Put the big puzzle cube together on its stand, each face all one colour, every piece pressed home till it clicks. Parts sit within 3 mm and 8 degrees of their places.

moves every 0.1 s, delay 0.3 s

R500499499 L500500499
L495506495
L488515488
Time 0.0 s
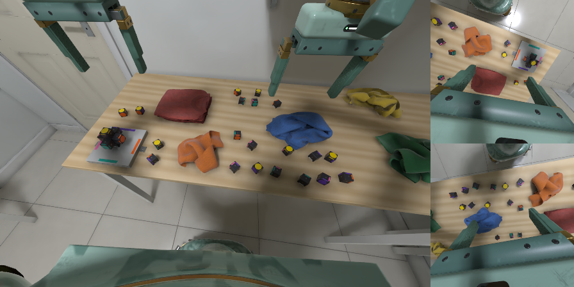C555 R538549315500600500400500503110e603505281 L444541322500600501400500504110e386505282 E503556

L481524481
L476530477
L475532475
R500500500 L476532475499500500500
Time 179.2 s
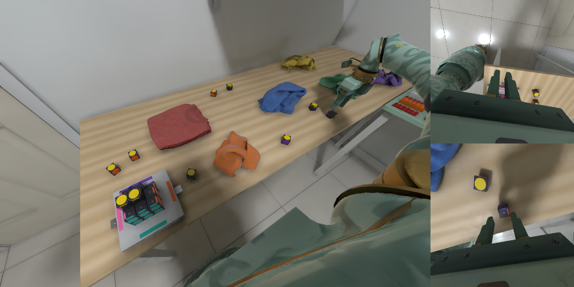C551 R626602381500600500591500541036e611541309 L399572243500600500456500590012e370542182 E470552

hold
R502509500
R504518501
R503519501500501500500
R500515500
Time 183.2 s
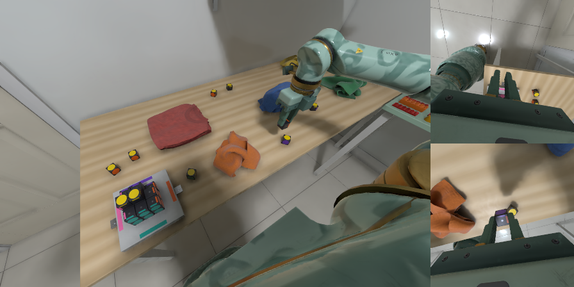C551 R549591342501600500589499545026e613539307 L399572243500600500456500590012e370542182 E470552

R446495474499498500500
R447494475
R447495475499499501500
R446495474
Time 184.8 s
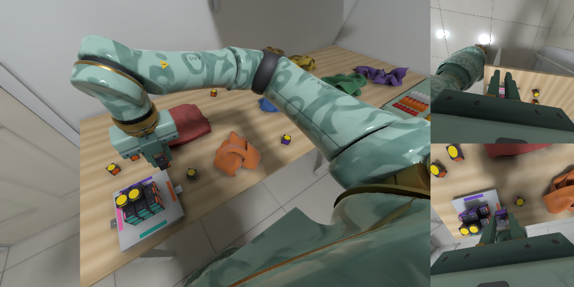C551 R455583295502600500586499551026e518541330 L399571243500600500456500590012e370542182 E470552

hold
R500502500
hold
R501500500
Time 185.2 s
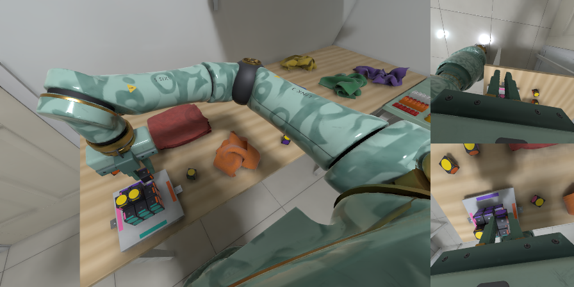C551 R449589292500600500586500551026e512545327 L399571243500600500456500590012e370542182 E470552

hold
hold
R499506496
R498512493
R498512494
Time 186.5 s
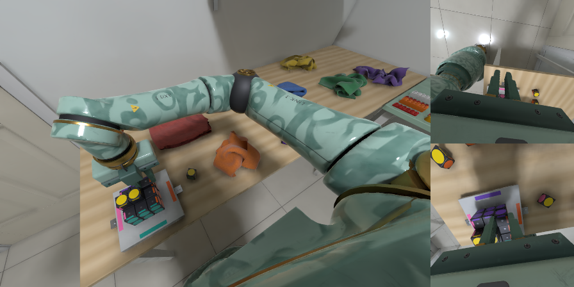C551 R448596289500600500586500551026e511549326 L399571243500600500456500590012e370542182 E470552

hold
R501499500
R502498500
R503496501
R507496504e507502503
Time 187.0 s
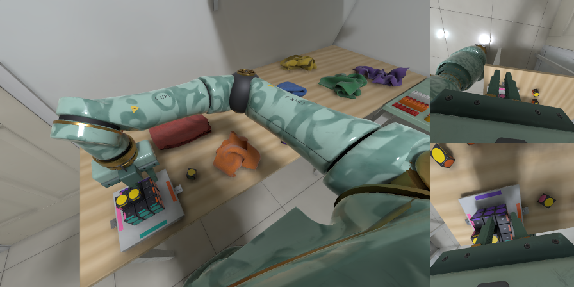C551 R448596289500600500585500552036e511549326 L399571243500600500456500590012e370542182 E470552

R514497509
R514501508500500501500
R507506503
R501510500
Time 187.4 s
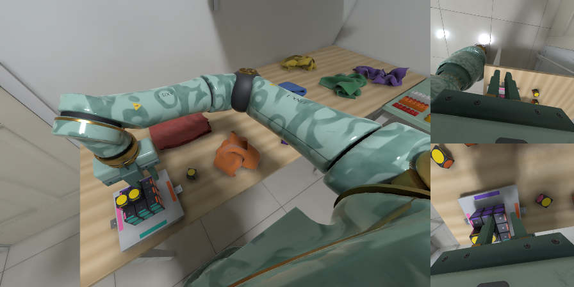C551 R451595291500600500585500552036e515550328 L399572244500600500456500590012e370542182 E470552

R500512499
R500515499
R500516499
R500517499
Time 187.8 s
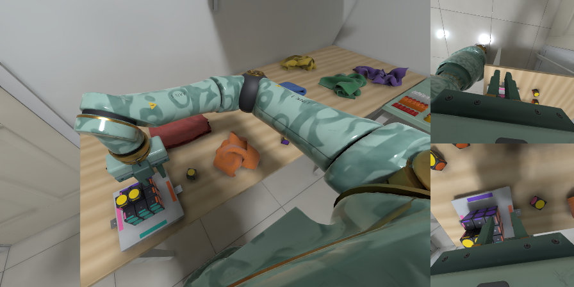C551 R453597292499600500585501552036e517552329 L399572244500600500456500590012e370542182 E470552

hold
R501509500
R501495501
R500478501
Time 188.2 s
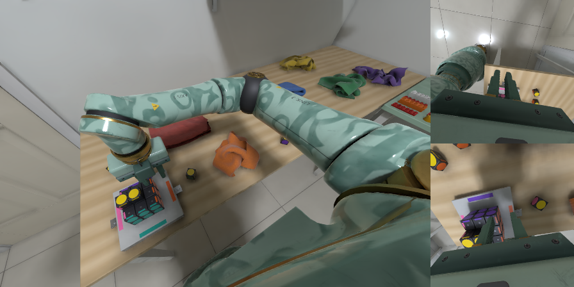C551 R452597293497600499585503552035e517553329 L399572244500600500456500590012e370542183 E470552

R501461500
R502465499
R501482499
R500494500
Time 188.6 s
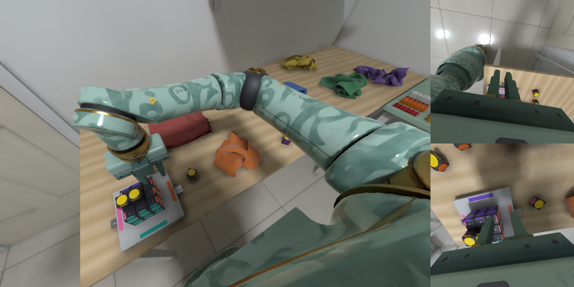C551 R453591292499600499585501552036e517545329 L399572243500600500456500590012e370542182 E470552

hold
hold
hold
hold
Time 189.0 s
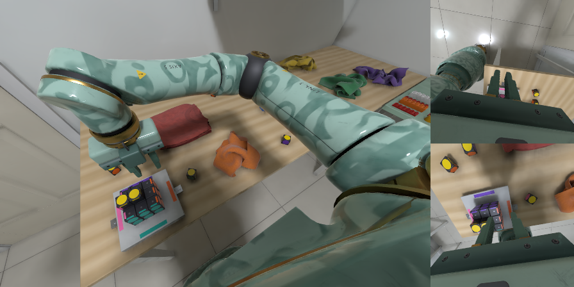C551 R453583293499600500585501552036e516542329 L399572243500600500456500590012e370542182 E470552

hold
R517502506500504500500
R535504514500508500500
R547505520500510500500e546512515
R554507522500512500500
R557508523500513499500
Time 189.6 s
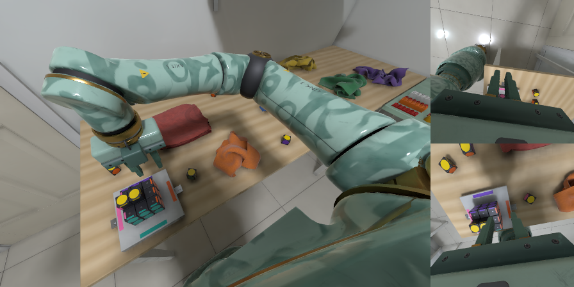C551 R458584295500600500587500549036e523543332 L399572244500600500456500590012e371542182 E470552

R557507523500513499500
R556506523500512499500
R556507523500512499500
R557507523501513499500
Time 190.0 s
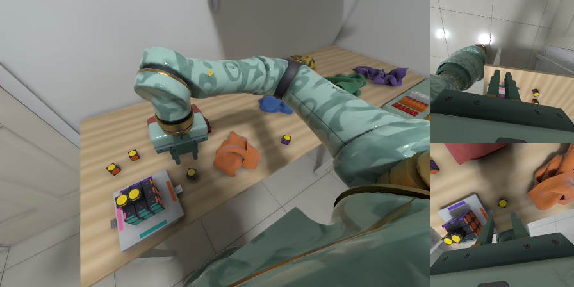C551 R481587305499600500595501532036e550548337 L399572244500600500456500590012e370542182 E470552

R557506523501513499500
R556506523500513499500
R556507524500513499500
R556507523500512499500
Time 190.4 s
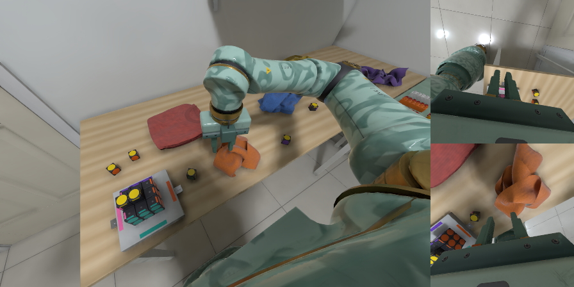C551 R506590316499600500599501513036e580548331 L399572244500600500456500590012e370542182 E470552

R556506523500512499500
R556507523500513499500
R555508523501512499500
R554509523501512499500
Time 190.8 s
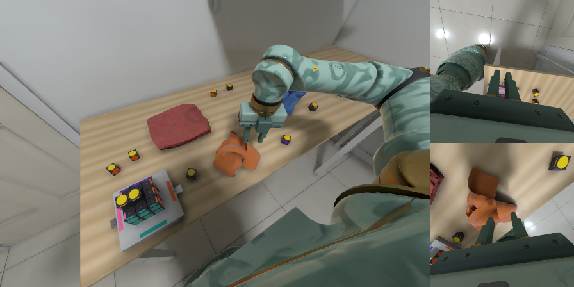C551 R530593327499600499600501494036e606543315 L399572244500600500456500590012e370542182 E470552

R552511522500512499500
R538512516500510500500
R523513510501507500500
R511508504
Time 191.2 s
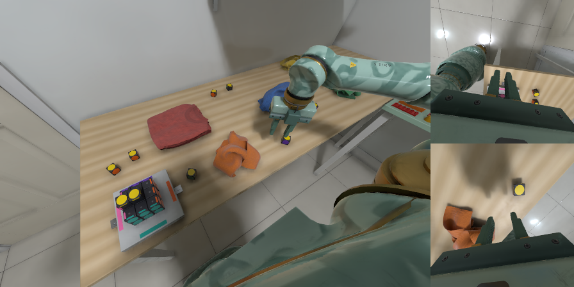C551 R555598338500600500597500475036e618536299 L399572244500600500456500590012e370542182 E470552

R503502501
hold
hold
hold
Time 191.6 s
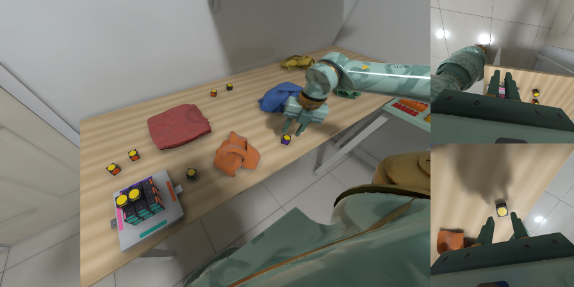C551 R564602342500600500594500466036e620534296 L399572244500600500456500590012e370542182 E470552

hold
hold
R499500500
hold
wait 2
